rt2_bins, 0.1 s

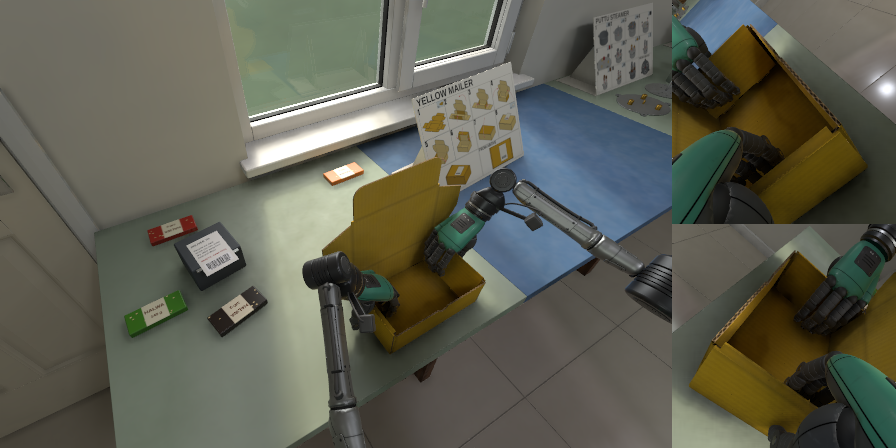R 592 -138 35, 1 -1 -100, -3 100 -1, 22, tips 15 40 123, 21 77 125, 4 78 125, -12 77 121, -27 78 109. L 572 87 20, 1 6 -100, 2 100 6, 64, tips 15 -7 125, 21 -86 126, 4 -86 125, -13 -87 122, -27 -89 109. Base. Camera 265 330 679, 63 -33 -70, -48 -88 -2

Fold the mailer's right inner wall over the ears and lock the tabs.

0 128 128 128 128 128 128 241 128 128 128 128 128 128 128 128 128 128 128 128 128 128 128 128 128 128 128 128 128 82 128 128 128 128 128 128 128 128 128 128 128 128 128 128 128 128 128 128
